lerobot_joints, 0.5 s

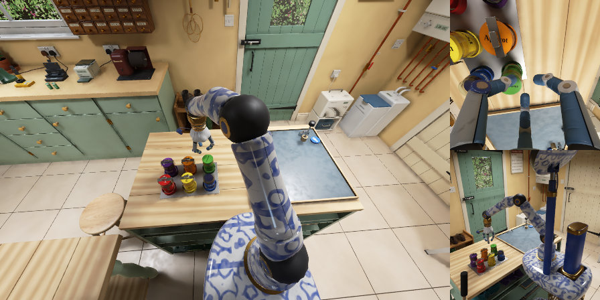R joints -24 34 2 89 -3 54 63, 538 216 148, 7 0 -100, 80 -59 6, 34, tips 0 -25 147, 22 12 147, -22 13 146. Torso joints 583. Base. Head -4 50. Camera 17 145 743, 64 -5 -77, -8 -100 0
{"j1.pos": -23.8, "j2.pos": 33.6, "j3.pos": 1.8, "j4.pos": 89.2, "j5.pos": -3.3, "j6.pos": 53.6, "j7.pos": 63.5, "grip.pos": 24, "thumb_x.pos": 0.0, "thumb_y.pos": -24.6, "thumb_z.pos": 147.0, "index_x.pos": 21.7, "index_y.pos": 12.3, "index_z.pos": 146.6, "middle_x.pos": -21.7, "middle_y.pos": 12.6, "middle_z.pos": 146.1, "t1.pos": 582.6, "forward.pos": 0.0, "left.pos": 0.0, "turn_left.pos": 0.0, "pan.pos": -4.4, "tilt.pos": 49.9}

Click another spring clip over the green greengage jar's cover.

{"j1.pos": -13.0, "j2.pos": 39.9, "j3.pos": -0.2, "j4.pos": 79.2, "j5.pos": -1.8, "j6.pos": 54.9, "j7.pos": 54.2, "grip.pos": 24, "thumb_x.pos": 0.0, "thumb_y.pos": -24.6, "thumb_z.pos": 147.0, "index_x.pos": 21.0, "index_y.pos": 11.9, "index_z.pos": 146.6, "middle_x.pos": -21.9, "middle_y.pos": 12.6, "middle_z.pos": 146.1, "t1.pos": 582.6, "forward.pos": 0.0, "left.pos": 0.0, "turn_left.pos": 0.0, "pan.pos": -4.4, "tilt.pos": 49.9}
